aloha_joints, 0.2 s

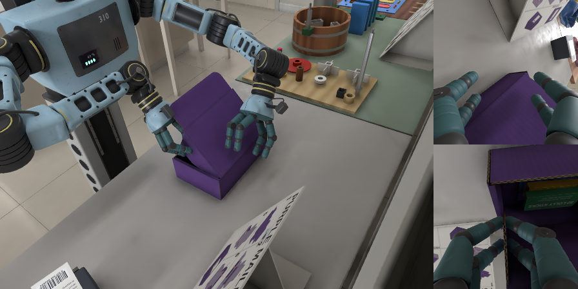R joints 83 37 -95 128 40 -88 9, 466 -71 925, 64 1 -77, 6 100 7, 0, tips 19 -8 130, 19 5 131, -19 6 130, -19 -6 129. L joints 64 25 -60 69 -85 66 -83, 593 16 918, 10 -70 -71, -45 -66 60, 75, tips 19 46 131, 19 -46 131, -19 -46 131, -19 47 131. Torso joints 662. Base. Camera 917 -492 1486, -47 57 -67, 81 58 -8
[1.120, 0.435, -1.054, 1.205, -1.478, 1.156, -1.457, 0.67, 0.019, 0.046, 0.131, 0.019, -0.046, 0.131, -0.019, -0.046, 0.131, -0.019, 0.047, 0.131, 1.448, 0.642, -1.653, 2.235, 0.700, -1.531, 0.154, 0.00, 0.019, -0.008, 0.130, 0.019, 0.005, 0.131, -0.019, 0.006, 0.130, -0.019, -0.006, 0.129, 0.662, 0.000, 0.000, 0.000]

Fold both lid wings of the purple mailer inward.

[1.085, 0.423, -1.070, 1.246, -1.497, 1.112, -1.432, 0.67, 0.019, 0.047, 0.131, 0.019, -0.046, 0.131, -0.019, -0.046, 0.131, -0.019, 0.046, 0.132, 1.445, 0.643, -1.650, 2.221, 0.724, -1.520, 0.139, 0.00, 0.019, 0.010, 0.120, 0.019, -0.025, 0.109, -0.019, -0.022, 0.111, -0.019, 0.019, 0.115, 0.661, 0.000, 0.000, 0.000]
